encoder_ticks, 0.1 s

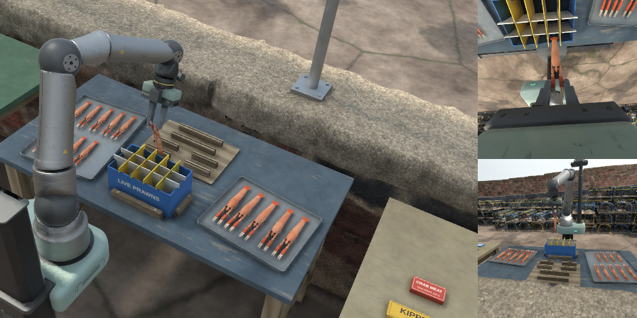R joints -34 20 -48 100 7 89 -18, 425 -49 372, -40 -3 -92, 2 -100 2, 25. Torso joints 582. Base. Camera -639 -761 1401, 69 27 -67, 45 -88 11
1665,2275,1497,3182,2128,3064,1841,25,582,0,0,2048

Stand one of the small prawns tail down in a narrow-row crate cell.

1734,2369,1487,3142,2134,3123,1763,20,581,0,0,2048
